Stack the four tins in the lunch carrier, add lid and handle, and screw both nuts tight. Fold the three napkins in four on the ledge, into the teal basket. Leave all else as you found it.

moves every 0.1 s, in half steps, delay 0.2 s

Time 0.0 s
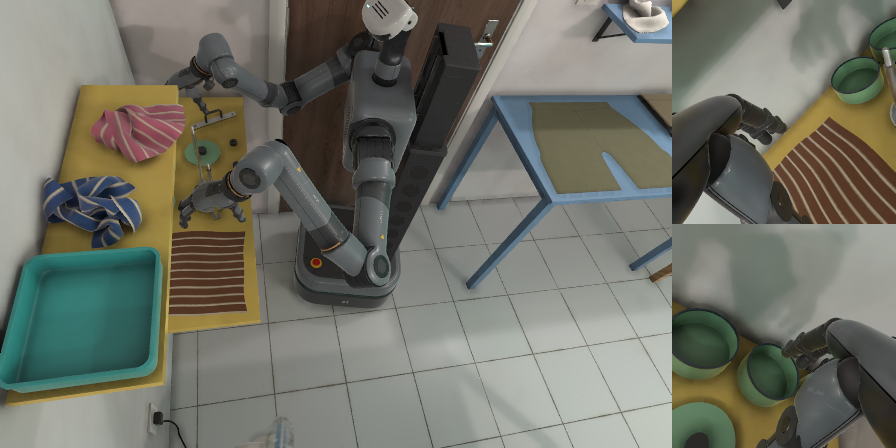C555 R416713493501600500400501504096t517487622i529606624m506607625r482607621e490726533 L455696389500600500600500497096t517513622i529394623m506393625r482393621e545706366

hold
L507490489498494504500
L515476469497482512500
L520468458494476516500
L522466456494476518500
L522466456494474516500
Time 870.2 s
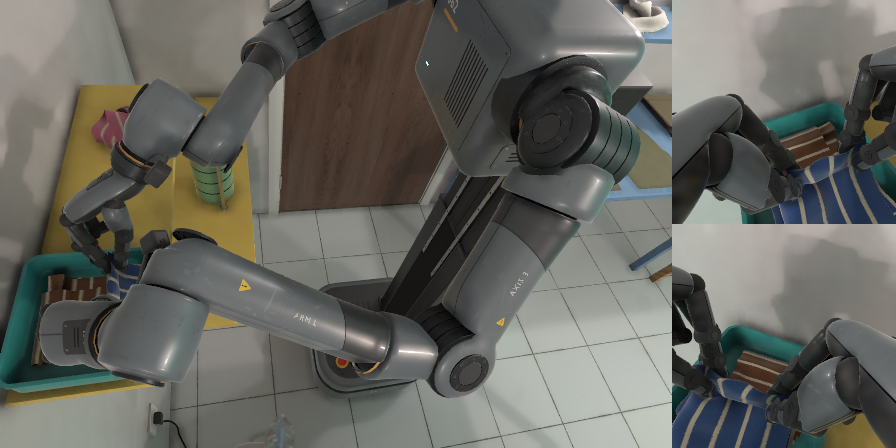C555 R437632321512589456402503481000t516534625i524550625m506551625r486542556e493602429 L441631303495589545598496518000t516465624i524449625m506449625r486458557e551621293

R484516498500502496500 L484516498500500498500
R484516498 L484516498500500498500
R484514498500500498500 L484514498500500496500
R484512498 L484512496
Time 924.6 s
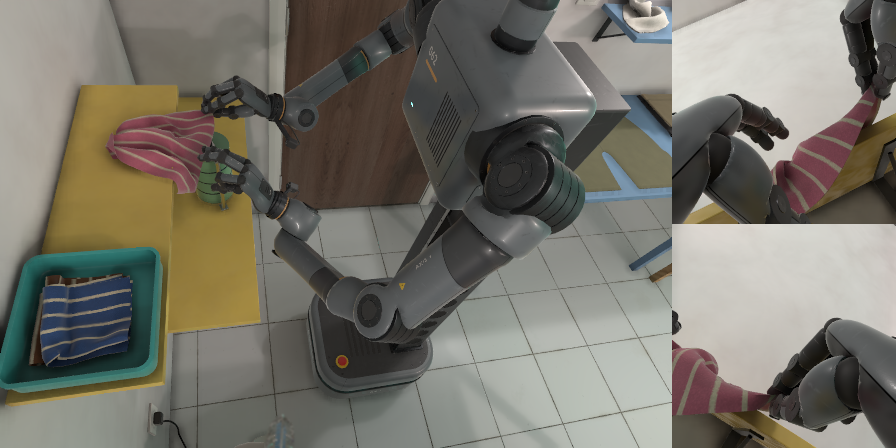C555 R450656431407526474475403493000t515539624i524551625m506550625r486543556e559640505 L456669398402510516510599498086t517505623i528401625m506402625r487460567e541652317

L480498504
L482498502
L484498502
L482498500
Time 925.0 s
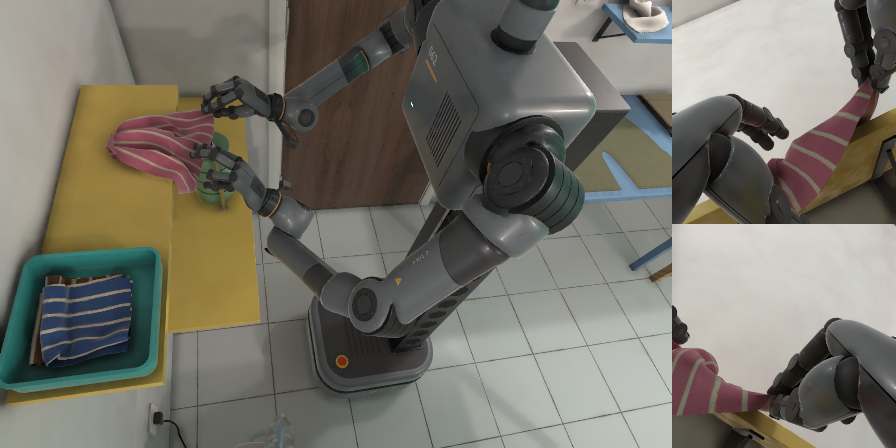C555 R450656431407526474475403493000t515539624i524551625m506550625r486543556e559640505 L451668399402511516510599498086t517505623i528401625m506402625r487460567e538652319

L482500498
L482500498
L482500498
L484500498
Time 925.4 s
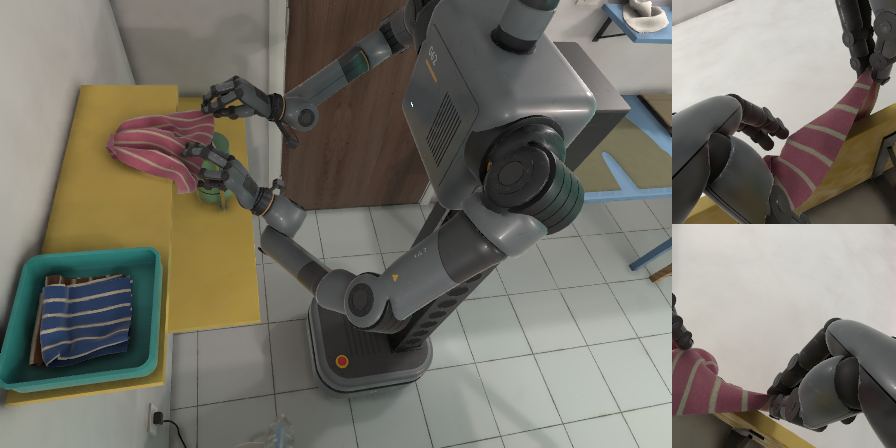C555 R450656431407526474475403493000t515539624i524551625m506550625r486543556e559640505 L447668399402511516510599498086t517505623i528401625m506402625r487460567e537651321

L490500499
hold
hold
hold
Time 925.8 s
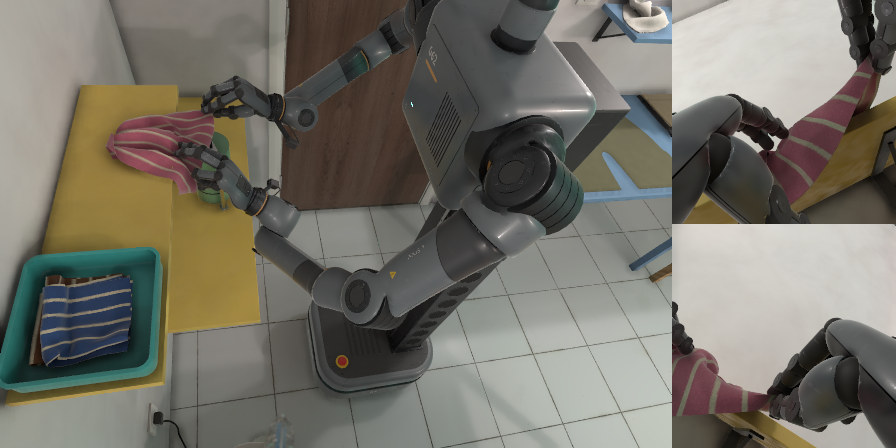C555 R450656431407526474475403493000t515539624i524551625m506550625r486543556e559640505 L445668398402511516510599498086t517505623i528401625m506402625r487460567e536650322

L502500500
L502496500t500493500i500504500m500506500
L502490500t500488500i499510500m500511500
L504486500t500487500i499510499m500512500
L506486499t500488500i499509499m500512500
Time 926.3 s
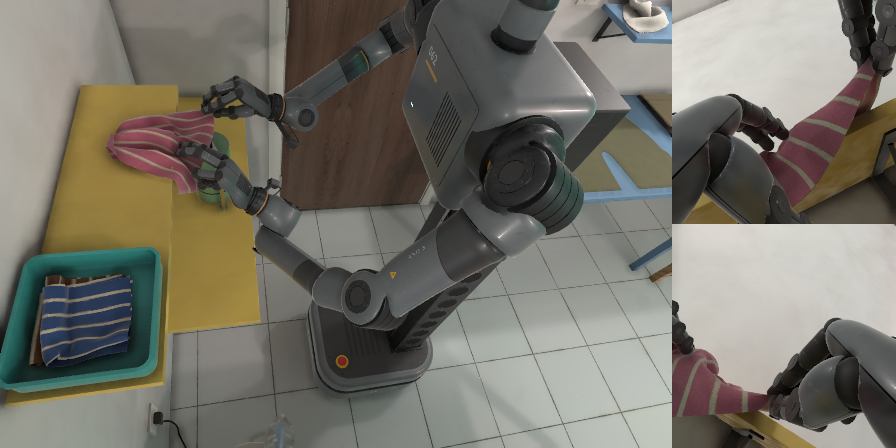C555 R450656431407526474475403493000t515539624i524551625m506550625r486543556e559640505 L445667399402511516510599498075t517498624i528406625m506407625r487460567e536650321

L508486499t500488500i499510500m500512500
L510488499t500489500i499513500m500512500
L512488501t500491500i499512500m500505500
L514488501t500498500i500505500m500505500
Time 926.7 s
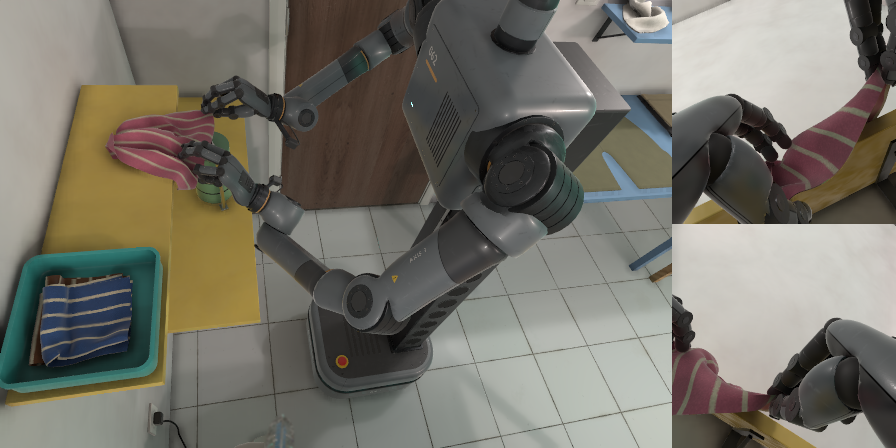C555 R450656431407526474475403493000t515539624i524551625m506550625r486543556e559640505 L447664398402511516511599498046t517484624i527420625m506423625r487460567e536650319

L514488501t500498500i500504500m500503500
L514488499t500498500
L512488499t501485497i499509499m500507498r500500498
L510488501t500499500i500501500m500501500r500499500
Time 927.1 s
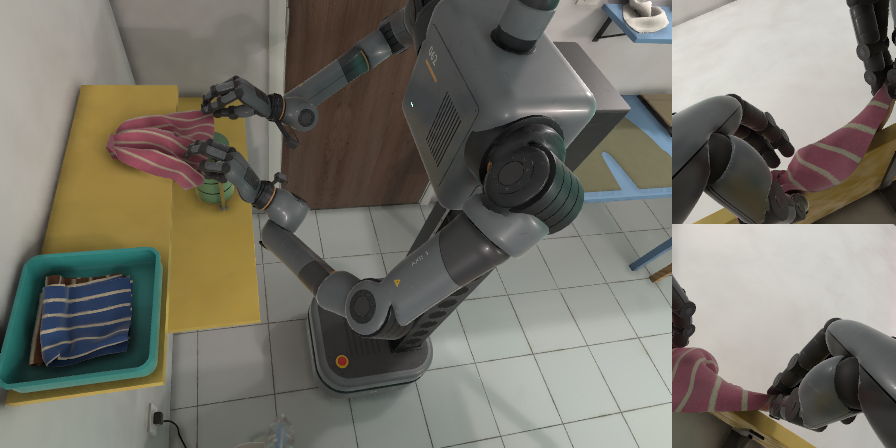C555 R450656431407526474475403493000t515539624i524551625m506550625r486543556e559640505 L450662399402511516511599498035t517480624i526428625m506428625r487460567e538650317

L510488501r500500501
L508488499r500500501
L506488499
L506488499i500499500
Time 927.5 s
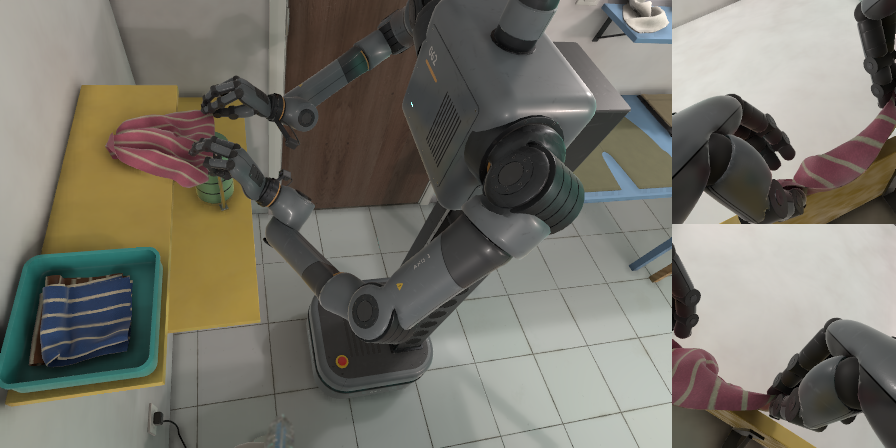C555 R450656431407526474475403493000t515539624i524551625m506550625r486543556e559640505 L452659399402511516511599498032t517477623i526429625m506429625r487460567e539650315

L506488499
L506488501
L504490500
L504492500
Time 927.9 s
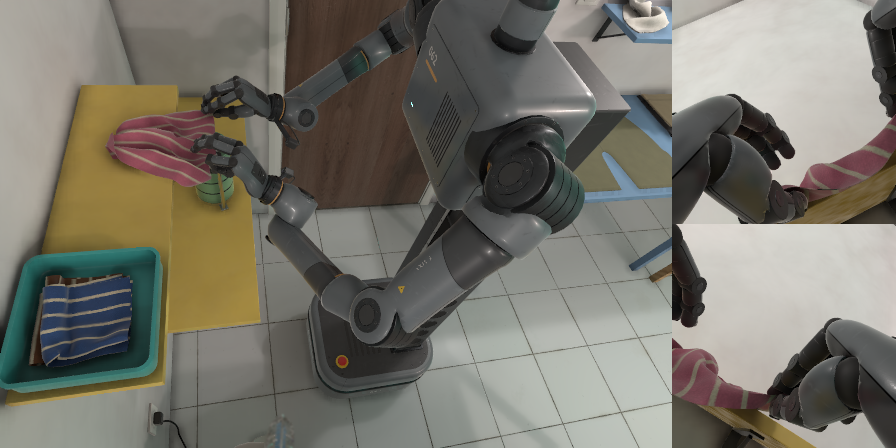C555 R450656431407526474475403493000t515539624i524551625m506550625r486543556e559640505 L453657399402511516511599498033t517478624i526428625m506429625r487460567e539650314

L504494498
L502496498
hold
hold
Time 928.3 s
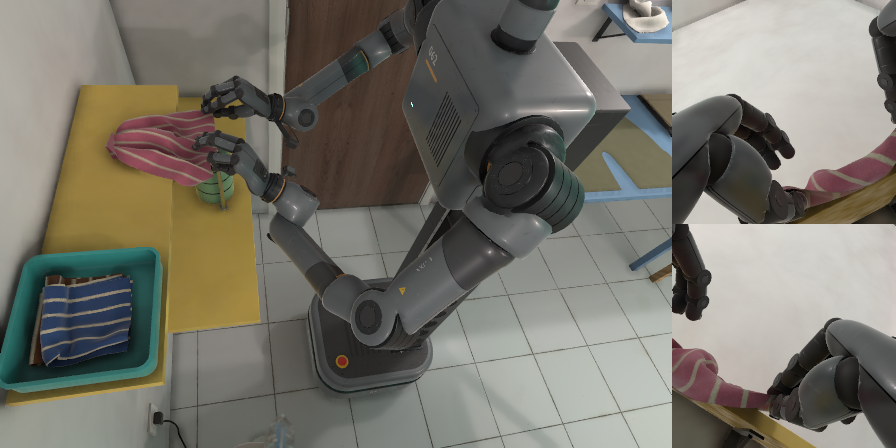C555 R450656431407526474475403493000t515539624i524551625m506550625r486543556e559640505 L454655399402511516510599498033t517478624i526428625m506429625r487460567e540650313

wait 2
L500500496500498500500t500495500i500505500m500505500
L503498490500496500500
L503498486500496500500t500495500i500505500m500505500
L504500484500496500500t500496500i500505500m500505500
L504502484502496500500t500496500
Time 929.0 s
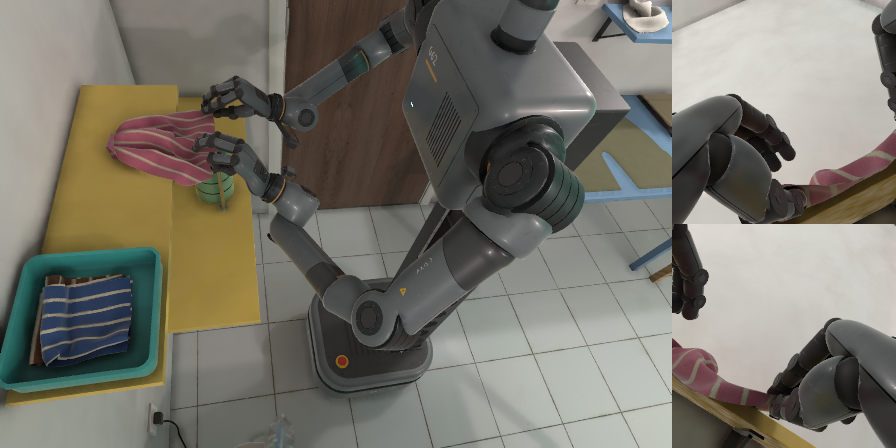C555 R450656431407526474475403493000t515539624i524551625m506550625r486543556e559640505 L454655397402511514510599498025t517474624i525432625m506433625r487460567e540650313

L504502484502496500500t500500499i500501500m500501500
L504500484500494500500t501493498i500503499m500504498r500500499
L504498484t500499500i500501500m500501500r500501500
L504498484500496500500t500497500i500502500m500502500r500500499
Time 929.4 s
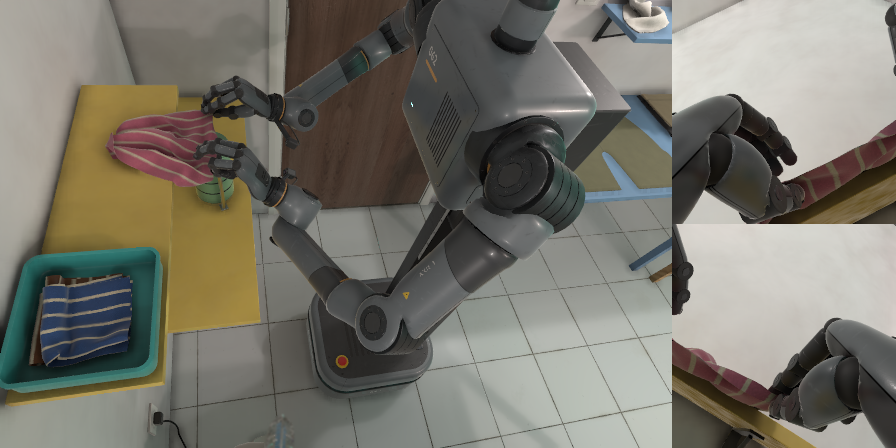C555 R450656431407526474475403493000t515539624i524551625m506550625r486543556e559640505 L455655394401511511511599499018t517471623i525436625m506437625r487460567e542651311

L503500486500494500500t501492498i500505499m500504499r500500498
L501500492t501485496i499509498m500508497r500500497
Lt500503501i500498500m500498500r500500501
hold
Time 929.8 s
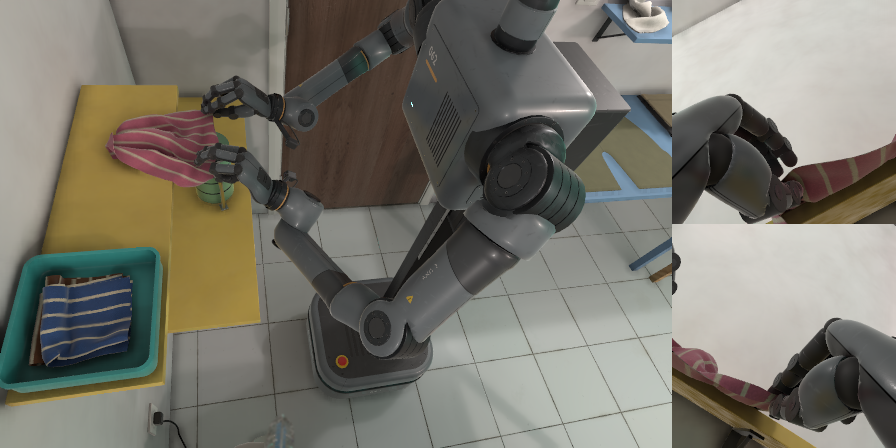C555 R450656431407526474475403493000t515539624i524551625m506550625r486543556e559640505 L455655391401511507511599499007t518464622i525440624m506441623r487460565e543651310

Lt499510503m500494502
Li500498501
hold
hold
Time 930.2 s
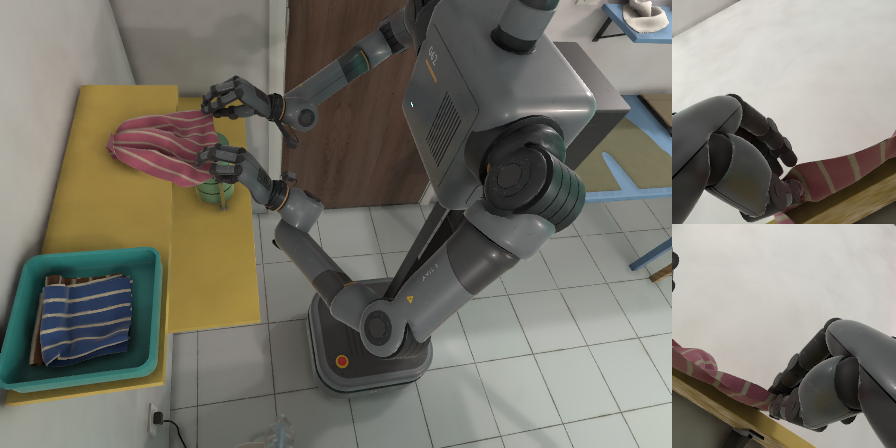C555 R450656431407526474475403493000t515539624i524551625m506550625r486543556e559640505 L455655391401511507511599499014t517468623i525438624m506438624r487460566e543651310

L503500494
L503500490500498500500
L503502488
L501502488500498500500
L501500488500498500500
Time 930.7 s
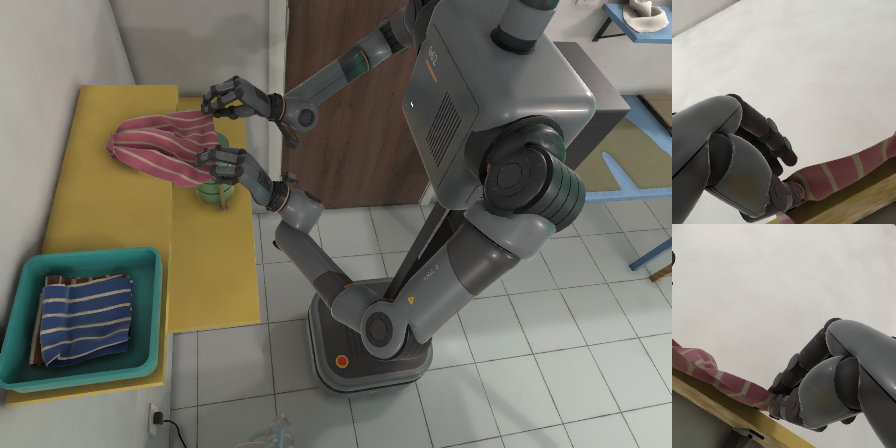C555 R450656431407526474475403493000t515539624i524551625m506550625r486543556e559640505 L456655389401511507511599499016t517470624i525437625m506437624r487460566e544651309

L501500488500498500500
L503502490500498500500
L503502490500498500500
L503500490500496500500
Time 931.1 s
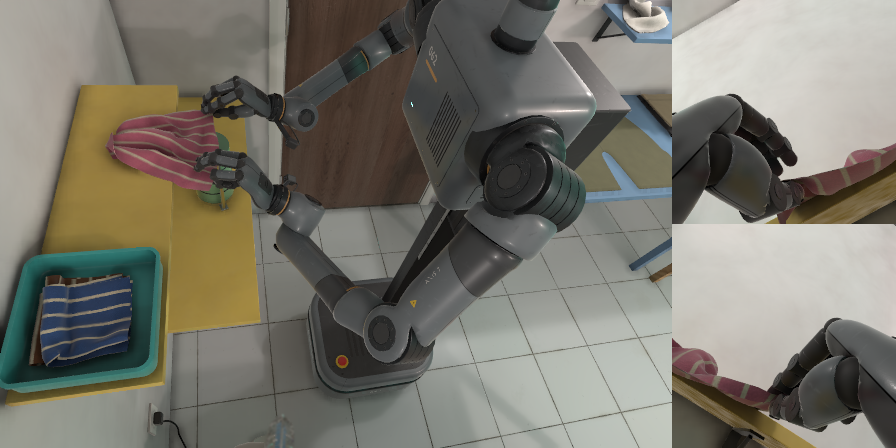C555 R450656431407526474475403493000t515539624i524551625m506550625r486543556e559640505 L456655387401511505511599499016t517470624i525437625m506437624r487460566e545651308

L501500488
L501502490500498500500
L501502490500498500500
hold
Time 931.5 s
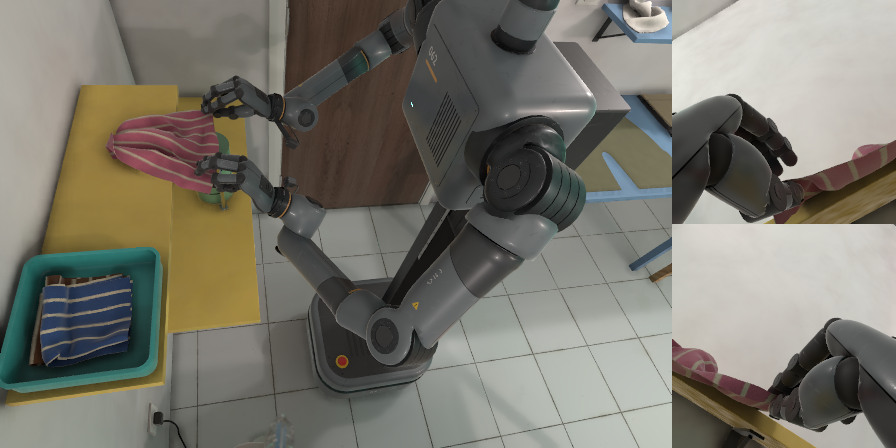C555 R450656431407526474475403493000t515539624i524551625m506550625r486543556e559640505 L456656385401511503511599500016t517470624i525437625m506437624r487460566e546651307

hold
hold
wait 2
L502500496
L503500492500498500500
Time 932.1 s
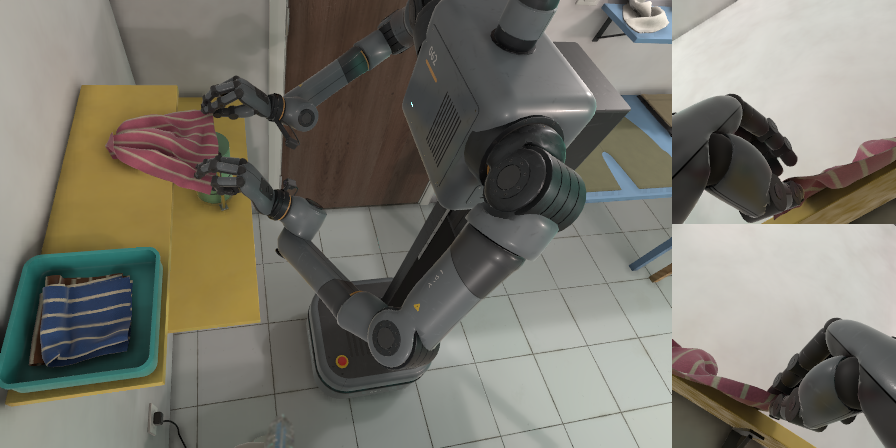C555 R450656431407526474475403493000t515539624i524551625m506550625r486543556e559640505 L457656384401511503511599500016t517470624i525437625m506437624r487460566e546651307

L501500490
L501500492500496500500
L501500492
L501500494
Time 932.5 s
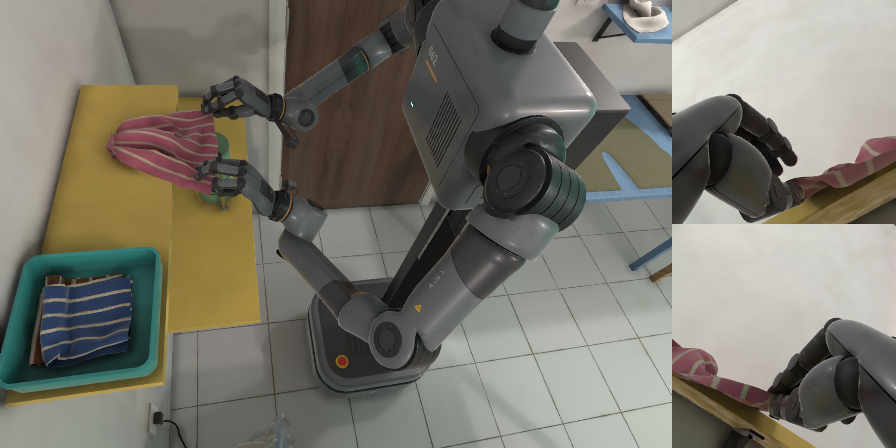C555 R450656431407526474475403493000t515539624i524551625m506550625r486543556e559640505 L457656382401511501511599500016t517470624i525437625m506437624r487460566e547651306

L501500494500498500500
L501500492
L501500494500498500500
L500500498
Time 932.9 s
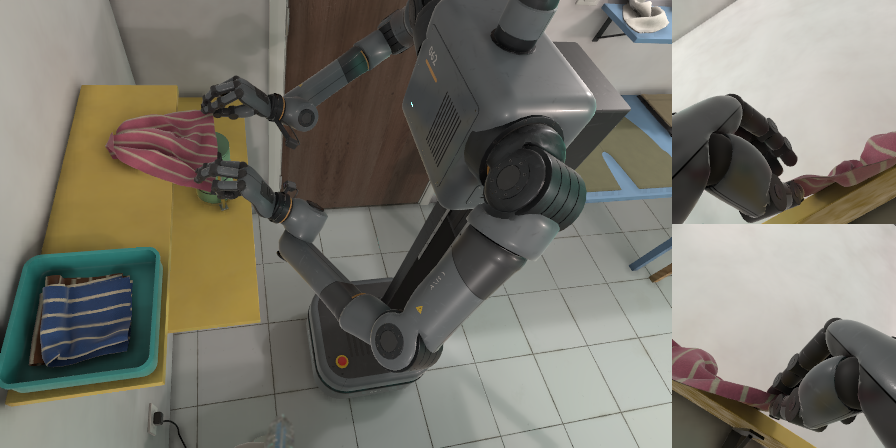C555 R450656431407526474475403493000t515539624i524551625m506550625r486543556e559640505 L457656381401511499511599500016t517470624i525437625m506437624r487460566e548651305

hold
hold
L499502508
L499504514
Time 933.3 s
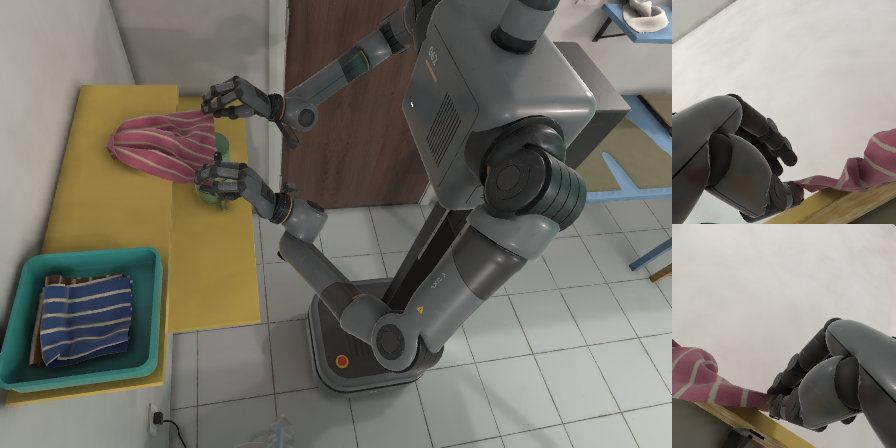C555 R450656431407526474475403493000t515539624i524551625m506550625r486543556e559640505 L457656380401511499511599500016t517470624i525437625m506437624r487460566e548651305

L496502518
L496500518
L499500512
hold
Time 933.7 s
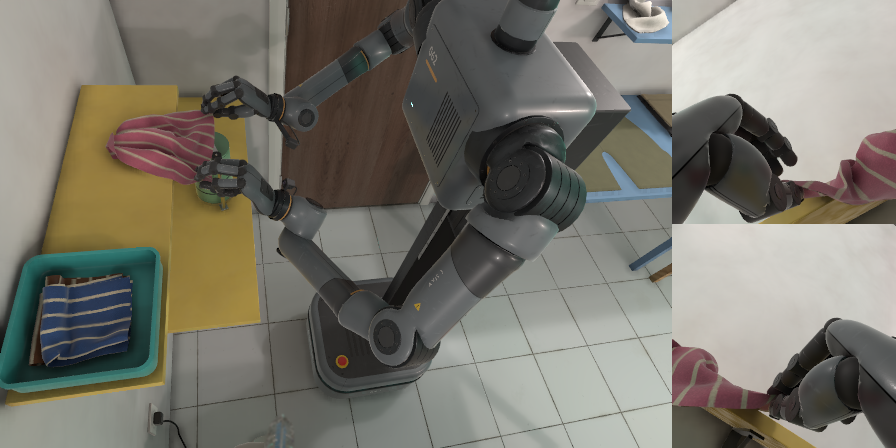C555 R450656431407526474475403493000t515539624i524551625m506550625r486543556e559640505 L456656384401511499511599500016t517470624i525437625m506437624r487460566e547652308

hold
hold
hold
L504504500t500504500i500495500m500495500
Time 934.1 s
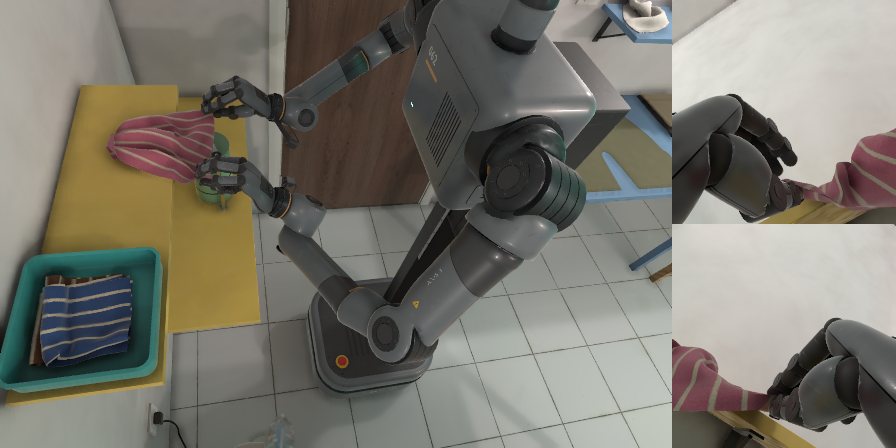C555 R450656431407526474475403493000t515539624i524551625m506550625r486543556e559640505 L456656384401511499511599500016t517470624i525437625m506437624r487460566e547652309

L510508501500502500500t500510500i501490500m500489500
L514510499t500515500i501485500m500485500
L514508499500502500500t500517500i502483500m500483500
L514510503500504500500t500518500i502482500m500483500
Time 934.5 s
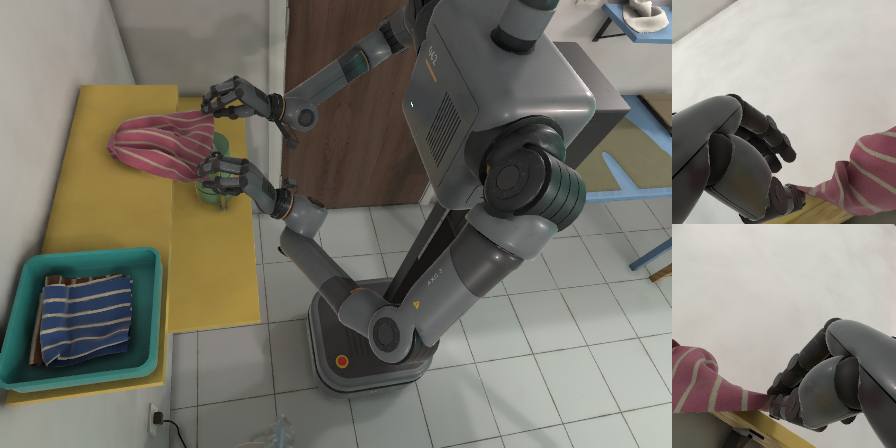C555 R450656431407526474475403493000t515539624i524551625m506550625r486543556e559640505 L458658384401511500511599500034t517478624i526428625m506427624r487460566e547652308

L514514505500506502500t500518500i502483500m500482500
L514516505t500515500i501486500m500485500
L513516507500504500500m500491500
L509514511500506500500
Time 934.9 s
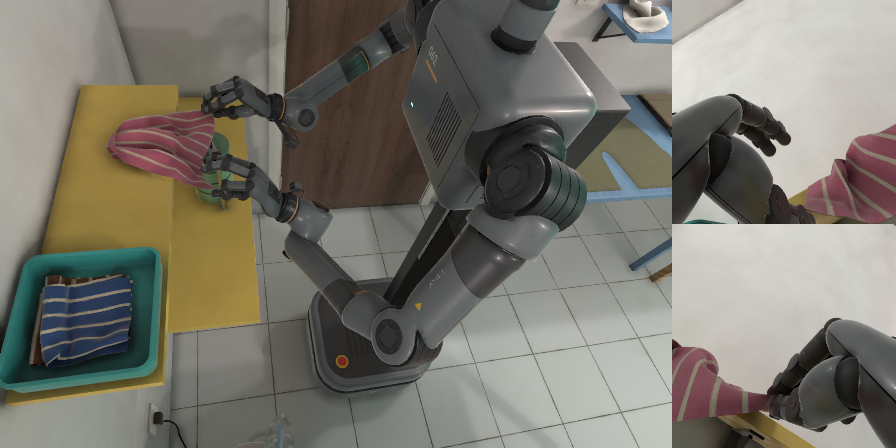C555 R450656431407526474475403493000t515539624i524551625m506550625r486543556e559640505 L461660385401510503510599499073t517498624i528408625m506408625r487460566e548652308

L505514515500506500500
L500514516500506500500
L500514516500506500500
L501514514500506500500
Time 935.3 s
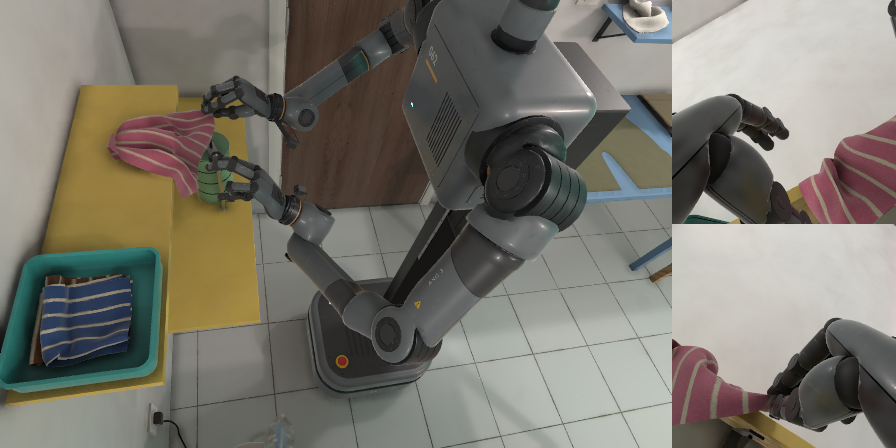C555 R450656431407526474475403493000t515539624i524551625m506550625r486543556e559640505 L462664388401510507510599499086t517504624i528402625m506402625r487460566e548653309

L501514514500506498500
L496510516500506498500
L490508517500506500500
L488506519500506500500
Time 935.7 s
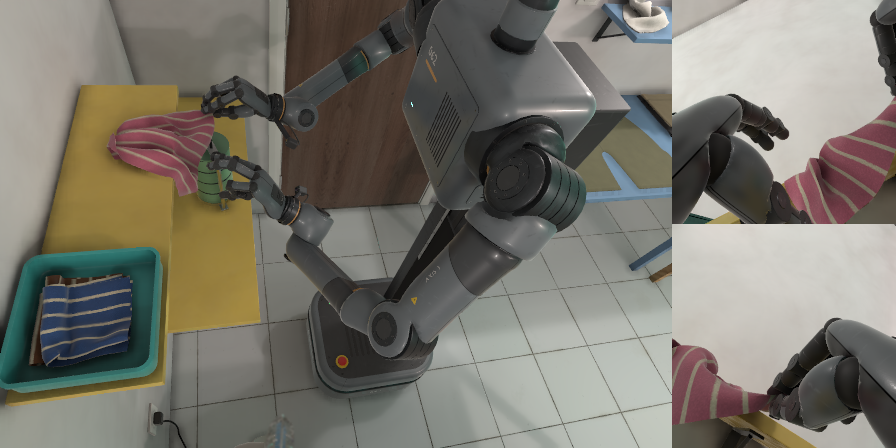C555 R450656431407526474475403493000t515539624i524551625m506550625r486543556e559640505 L462666392401511511511599499086t517504624i528402625m506402625r487460566e547653311

L486506517500504500500
L486506517500504500500
L488506517500504500500
L493504511
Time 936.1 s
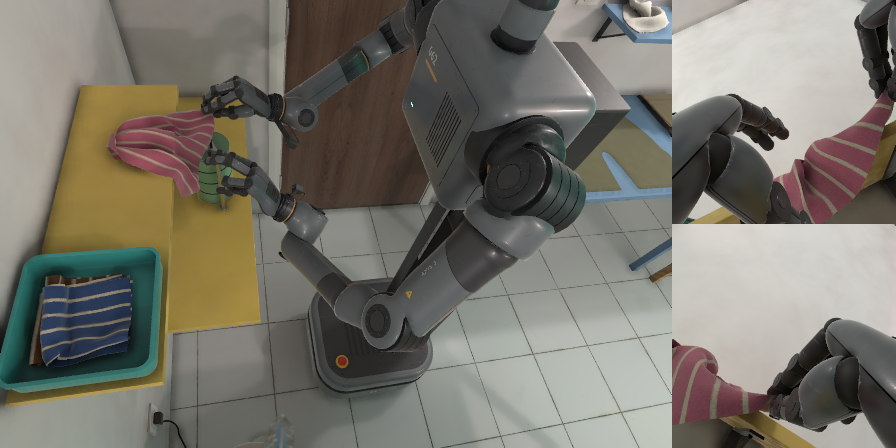C555 R450656431407526474475403493000t515539624i524551625m506550625r486543556e559640505 L460668395402510514510599499086t517504624i528402625m506402625r487460566e545653314

hold
hold
L500498498
hold
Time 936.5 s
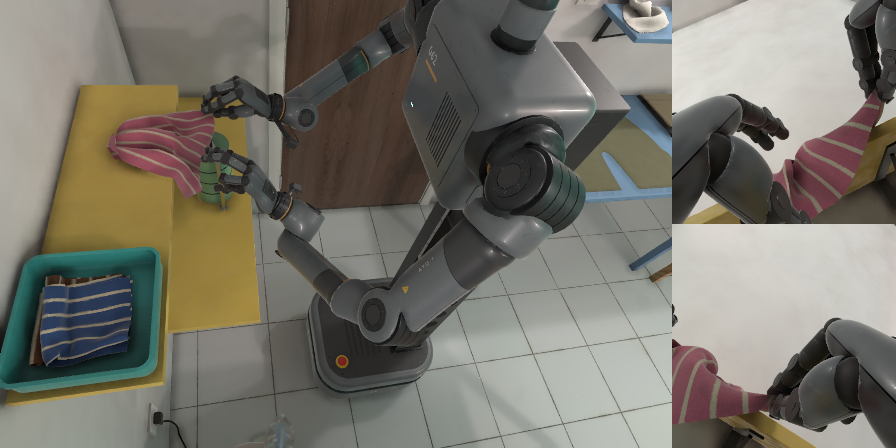C555 R450656431407526474475403493000t515539624i524551625m506550625r486543556e559640505 L458668397402510516510599498086t517504624i528402625m506402625r487460566e543653316

hold
hold
hold
hold
